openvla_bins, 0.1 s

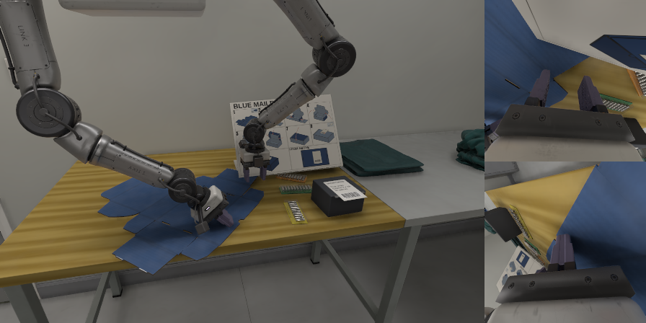R -41 168 777, 67 62 42, -72 68 13, 0. L 45 54 983, 1 92 40, 97 -11 23, 50. Base. Camera 480, -1 -92 -40

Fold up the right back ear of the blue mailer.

128 128 128 128 128 128 4 128 128 128 128 128 128 135 128 128 128
